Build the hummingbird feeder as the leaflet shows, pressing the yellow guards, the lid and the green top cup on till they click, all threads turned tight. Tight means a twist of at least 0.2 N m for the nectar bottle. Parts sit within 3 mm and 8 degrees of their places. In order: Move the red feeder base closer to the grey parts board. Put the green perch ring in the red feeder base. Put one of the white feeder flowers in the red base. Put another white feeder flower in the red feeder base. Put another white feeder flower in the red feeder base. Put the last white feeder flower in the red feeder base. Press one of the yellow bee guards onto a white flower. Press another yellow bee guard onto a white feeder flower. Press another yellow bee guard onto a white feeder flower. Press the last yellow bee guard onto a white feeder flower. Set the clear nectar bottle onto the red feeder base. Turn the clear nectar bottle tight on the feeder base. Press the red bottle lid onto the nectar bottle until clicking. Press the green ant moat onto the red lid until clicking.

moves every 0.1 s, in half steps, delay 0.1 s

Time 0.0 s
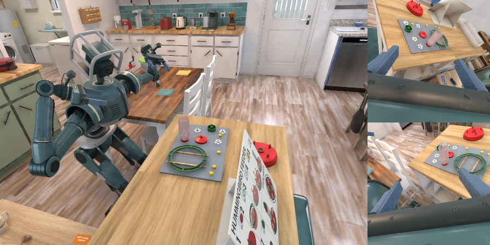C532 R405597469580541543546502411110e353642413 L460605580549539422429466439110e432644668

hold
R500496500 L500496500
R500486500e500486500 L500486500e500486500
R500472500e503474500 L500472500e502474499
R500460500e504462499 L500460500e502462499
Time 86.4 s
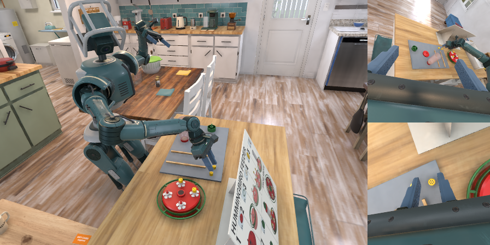C532 R522664423541589478456498410033e431599406 L466569583565539435445466424110e418608662

R496522499
R494542498500500497500
R497548498
R500540500
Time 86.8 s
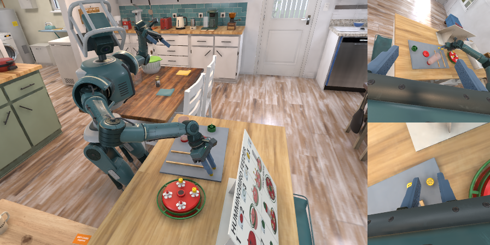C532 R521670423542588478456499410033e431602406 L466569583565539435445466424110e418608662

R499524502
hold
R500500500
R500500500500500500467
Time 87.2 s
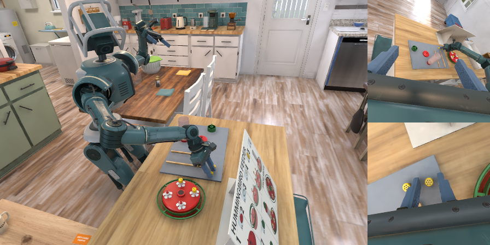C532 R521673423542588478456499410033e432603406 L466569583565539435445466424110e418608662

hold
hold
hold
hold
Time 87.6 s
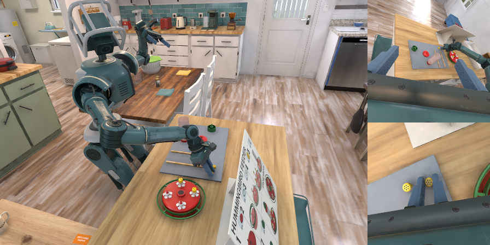C532 R521673423542588478456499410015e432603406 L466569583565539435445466424110e418608662

hold
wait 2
R500476500
R495452496500502500500
R471440483500506500500
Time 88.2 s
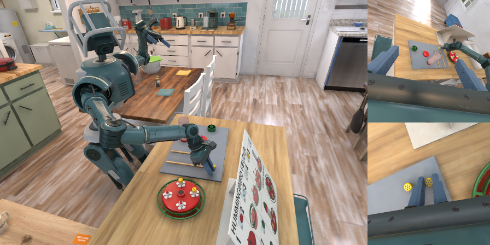C532 R520668423542588478456499410015e430601406 L466569583565539435445466424110e418608662

R444444468499510502500
R427452457499514502500
R421460452500516500500
R416468451500516500500
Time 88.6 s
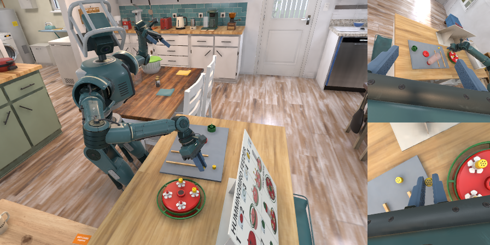C532 R506658415540588474447499415015e416598399 L466569583565539435445466424110e418608662

R414478452502516501500
R413486449502516501500
R413494449500516500500
R413504449499516502500
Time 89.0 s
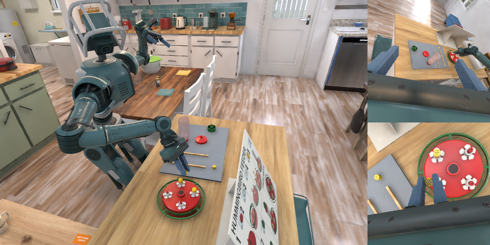C532 R488654404537588470438499421015e397598395 L466569583565539435445466424110e418608662

R414510452499514502500
R426510459499512502500
R446508469500510500500
R471504483
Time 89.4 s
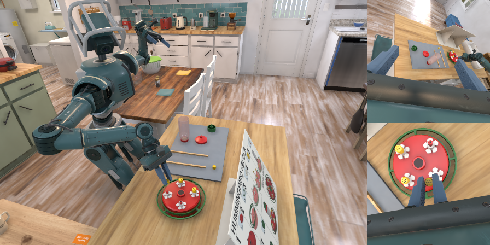C532 R472656395534588466431498427015e381598396 L465569583565539435445466424110e418608662

hold
hold
hold
hold
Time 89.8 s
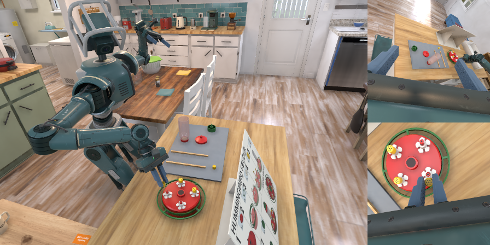C532 R471656395533588466431498428015e380598396 L466569583565539435445466424110e418608662

R512506491
R522512484
R520518487
R509520494
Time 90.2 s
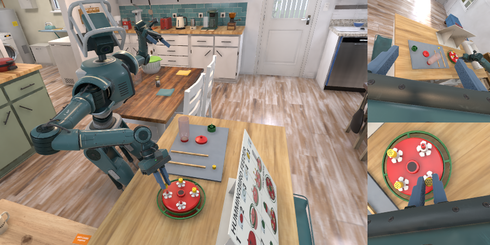C532 R474659392533588466431498428015e383598396 L466569583565539435445466424110e418608662

R503520500
R501518498
R501518498
R500518500
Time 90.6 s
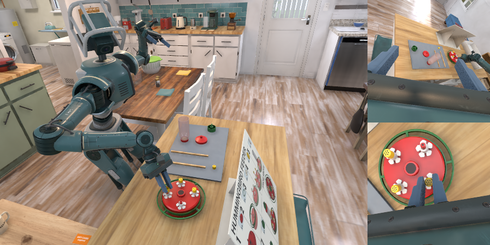C532 R475662392534588466431499428015e384598395 L466569583565539435445466424110e418608662

R497522500
R499526502
R499532502
R500522500
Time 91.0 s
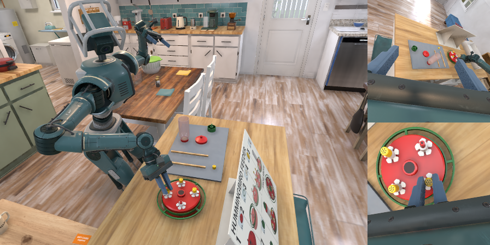C532 R475664392535587465431499428015e384598395 L465569584565539435445466424110e418608662

R498524499
hold
R498518499
R498514499
R498508499
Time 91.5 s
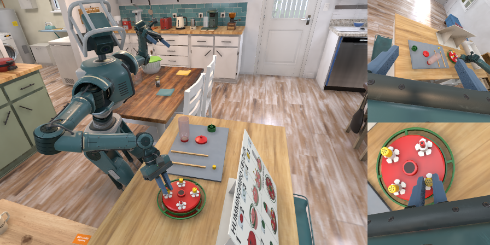C532 R475664392535587465431499428015e384598395 L465569584566539435445466424110e418609662

R498502499
hold
hold
hold
R500502500502502501515
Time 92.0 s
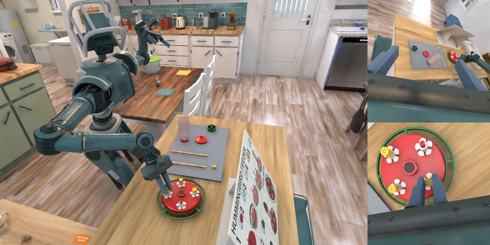C532 R475664392534588466431499428015e384598395 L466569583565539435445466424110e418608662

hold
hold
hold
hold
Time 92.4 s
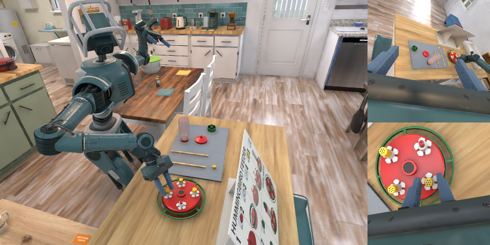C532 R474664392533588466430499428030e385598395 L466569583565539435445466424110e418608662

hold
R502484501
R503458502500498500500
R519440515500494500503
R543436536497488500500
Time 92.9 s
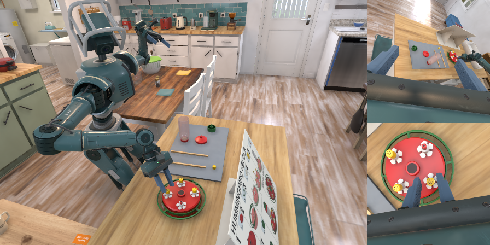C532 R476656394534588467432499427033e385598395 L465569583565539435445466424110e418608662

R567456554497484500500
R581488565500482500500e584494502 Le500498500
R585514567500482500500e594492506
R585522567500482500500
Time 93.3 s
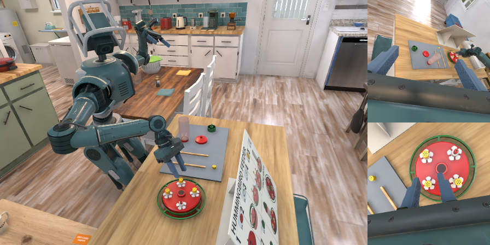C532 R492652406538588471441498419033e401597396 L466569583565539435445466424110e418608662

R582530570500482500500
R582530568501482498500
R583528569501482498500
R583528569500482500500
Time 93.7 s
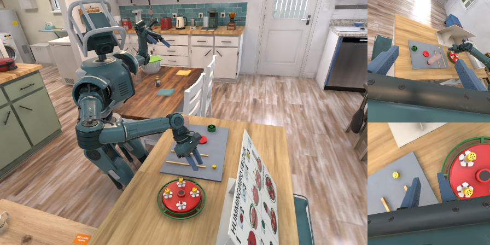C532 R510658421541588476452499412033e421598401 L466569583566539435445466424110e418608662

R579526565498484499500e582504540
R571524559500484497500
R551516542500488497500
R522508517
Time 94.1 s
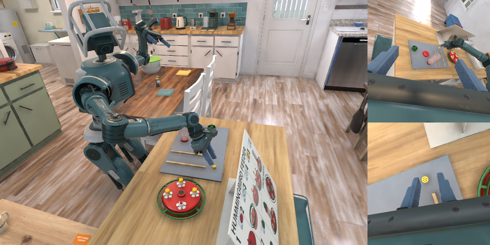C532 R525663433544588480462498407033e436599409 L466569583565539435445466424110e418608662

R505500504
hold
hold
R500522497
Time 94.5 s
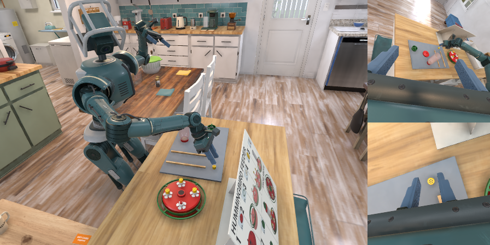C532 R525663433544587480463498407033e436599409 L466569583565539435445466424110e418608662

R500544497501500498500
R500550500
R500540500
R500522500
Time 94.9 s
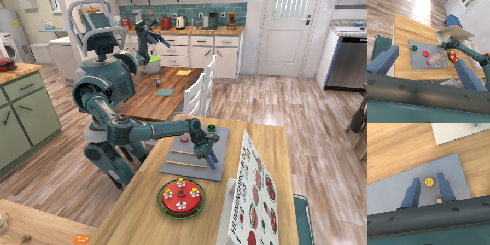C532 R525672433545587481463499407033e437603410 L466569583565539435445466424110e418608662

hold
hold
R500500500500498500467
hold
R500500500
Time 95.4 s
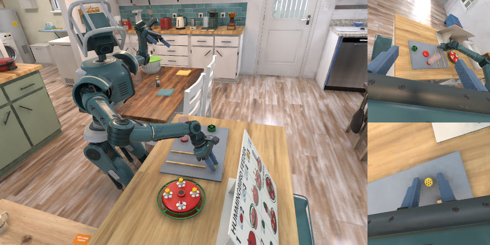C532 R525673433545587481463499407023e437604410 L466569583565539435445466424110e418608662

hold
hold
hold
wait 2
R498472499
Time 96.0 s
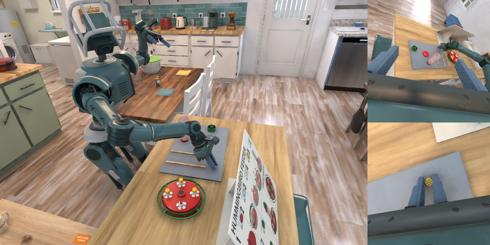C532 R525673433545587481463499407015e437604410 L466569583565539435445466424110e418608662

R493444492498502499500
R473438467498508499500
R452448438500514500500e444474465
R439456421500518500500
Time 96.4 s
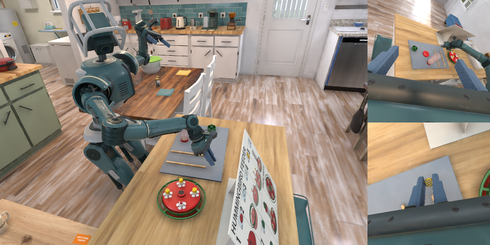C532 R520662426545587478458499409015e429599405 L466569583565539435445466424110e418609662

R436462419500518500500
R433470416500520500500
R433478413500520500500
R431488412499520502500
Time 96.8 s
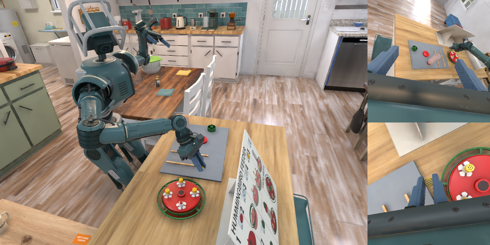C532 R506655408542587472446499416015e413597398 L466569583565539435445466424110e418609662

R431496412499518502500
R433504413500518500500
R433510413500518500500
R441510425498516499500
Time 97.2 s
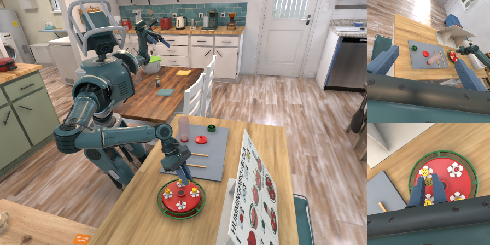C532 R491655390537587467435499424015e397598395 L466569583565539435445466424110e418609662

R454508442498514499500
R474504468
hold
hold
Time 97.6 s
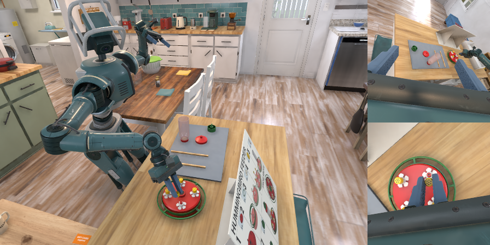C532 R484656382536586464431499428015e391598395 L466569583565539435445466424110e418609662

hold
hold
R510506490
R521512483
R518518486
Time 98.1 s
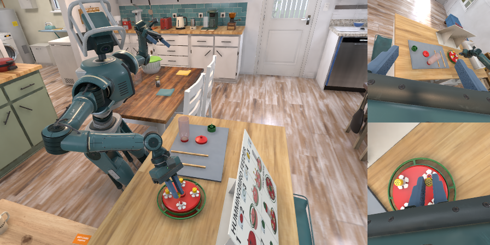C532 R486658380535586464431499428015e393598395 L466569583565539435445466424110e418609662

R509520494
R502518497
R500518500
R500518500
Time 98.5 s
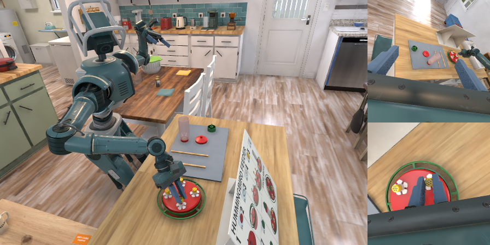C532 R488662379536586464431499428015e394598395 L466569583565539435445466424110e418609662

R500518500
R500516500
R500514500
R500520500
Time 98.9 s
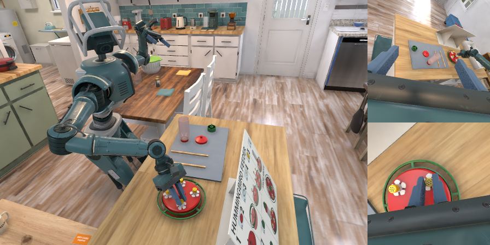C532 R488663379536586463431499428015e395598395 L465569584566539435445466424110e418609662

R500524500
R500524500
hold
R500518500
R500514500
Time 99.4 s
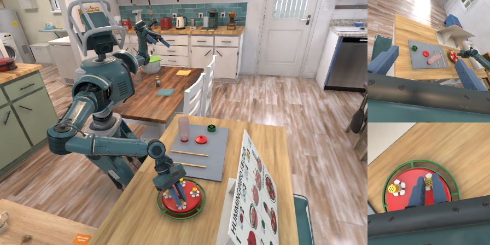C532 R488664379537585463430499428015e395599395 L465569584566539435445466424110e418609662

R500508500
R500504500
R500502500
hold
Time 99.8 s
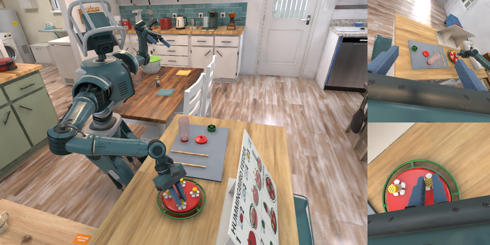C532 R488664379536586464431499428015e395599395 L466569583565539435445466424110e418609662

hold
R500502500502500501515
hold
R500500500500500500500
hold
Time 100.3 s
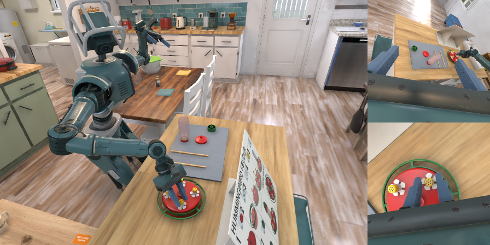C532 R488664379535586464431499428030e395599395 L466569583565539435445466424110e418609662

R499484502500500500540
R501460506500498500540
R503446530500494500540
R503450568499486502532
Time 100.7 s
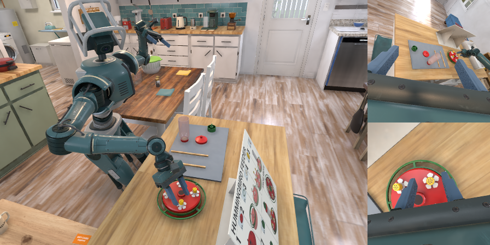C532 R488657382536586465432499427057e394598395 L466569583565539435445466424110e418609662

R506460595500478503500
R505468605500476503500
R506470608502476501500
R506470608502476501500
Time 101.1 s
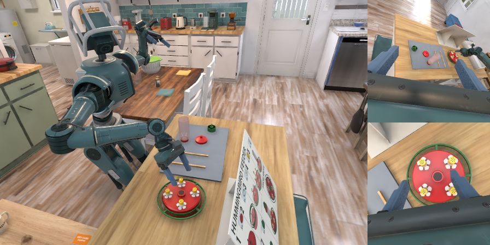C532 R489649404540587471445498416080e396597395 L466569583565539435445466424110e418609662

R506470608500478503500e536490502 Le502500501
R506470608500478503500
R506466608500476503500
R503470608502476504500
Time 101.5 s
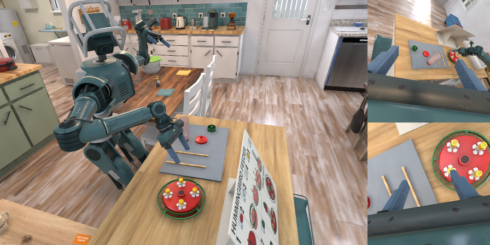C532 R491642426543588479460497408080e404595396 L466569583565539435445466424110e418608662

R506470608503476502500
R506472608502476501500
R504470606502476501500e567478524
R503470608500476503500e573470530
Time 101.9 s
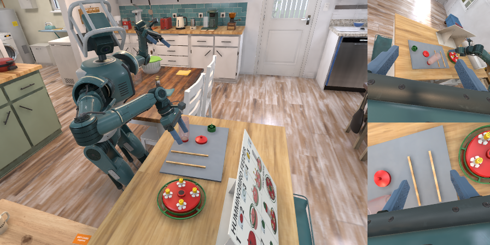C532 R492636450545588487477498403080e418592400 L466569583565539435445466424110e418609662

R504472606500476503500
R506476608500476503500
R506490608503476502500
R504510606503476502500
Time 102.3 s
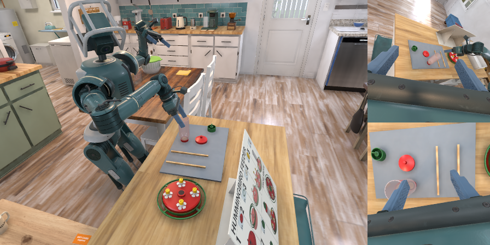C532 R493631473545589496494498400080e434587409 L466569583565539435445466424110e418608662

R503526595502478501500e564500549
R503528578502482501500e550500540
R501522551502488501500
R500510523
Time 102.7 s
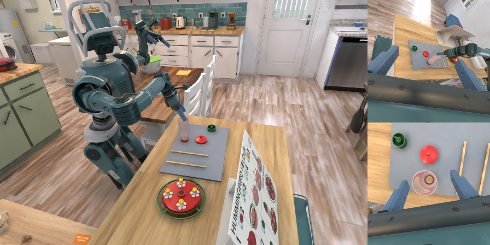C532 R494636490544590502507499400080e445587417 L466569584566539435445466424110e419609662

R501502506
hold
hold
R504518501500498497500
R508536503
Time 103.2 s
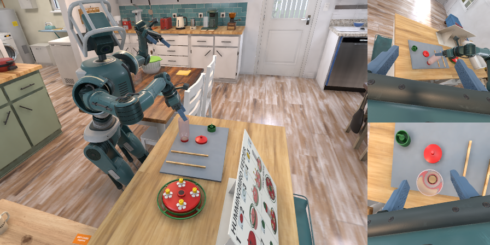C532 R494637490544590503508499400080e446588418 L466569583565539435445466424110e419609662

R505548504500500497500
R502550501
R499548502
R500542500
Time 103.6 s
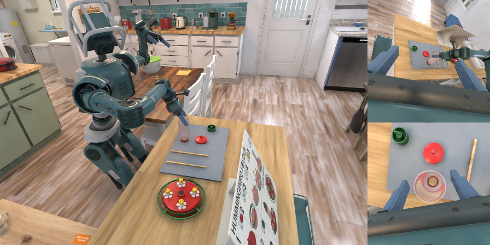C532 R495647491545589502508498400080e447593418 L466569583565539435445466424110e419609662

R500526500
hold
hold
R500500500500500500460
